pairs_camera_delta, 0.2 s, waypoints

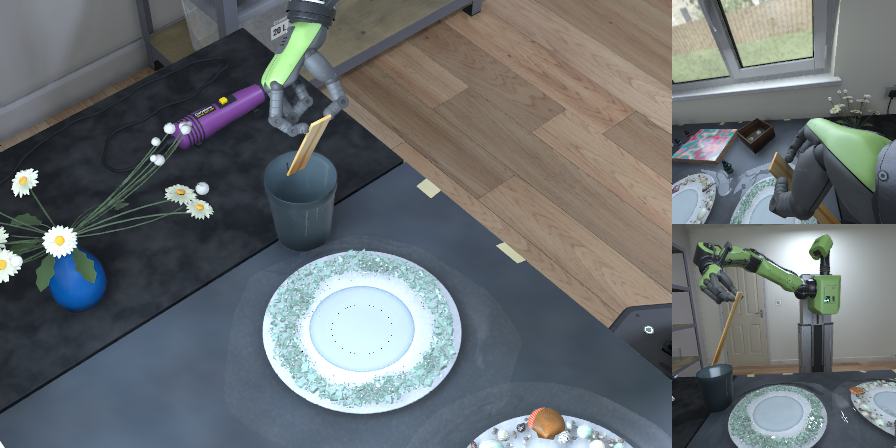R -22 -124 1464, 42 88 24, -85 47 -24, 14, tips 17 26 107, 17 66 108, 6 45 63, -10 43 56. Camera 1374, -1 -66 -76

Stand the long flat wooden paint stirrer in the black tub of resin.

position x=-7 y=-12 z=+10 rotation rx=-0.2 ry=+5.3 rz=+0.0 grip=-14 thumb thumb_x=-1 thumb_y=+6 thumb_z=-3 index index_x=+1 index_y=-8 index_z=-4 middle middle_x=+0 middle_y=+0 middle_z=+0 ring ring_x=+0 ring_y=-1 ring_z=+0
